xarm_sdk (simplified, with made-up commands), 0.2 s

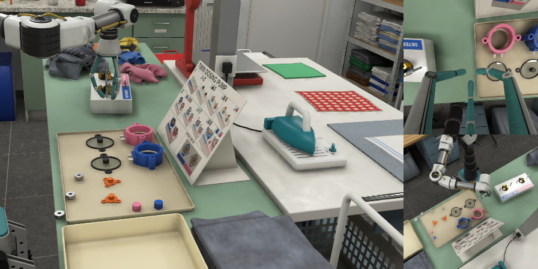R 514 -264 138, 0 0 -100, -67 -74 0, 28, tips 0 -20 199, 18 10 200, -18 10 199. Base. Camera 61 -1924 752, 41 82 -40, 91 -42 7
arm.set_servo_cartesian([513.6, -264.2, 138.2, -179.9, 0.0, -42.2])
arm.set_gripper_position(138)
arm.move_thumb(0.0, -20.4, 199.2)
arm.move_index(18.4, 10.1, 199.6)
arm.move_middle(-17.8, 10.0, 199.5)
base.move(0.0, 0.0, 0.0)

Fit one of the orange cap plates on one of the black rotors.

arm.set_servo_cartesian([494.8, -332.7, 128.8, -179.9, 0.1, -41.2])
arm.move_thumb(0.0, -20.1, 199.1)
arm.move_index(18.4, 10.2, 199.6)
arm.move_middle(-17.9, 10.0, 199.4)
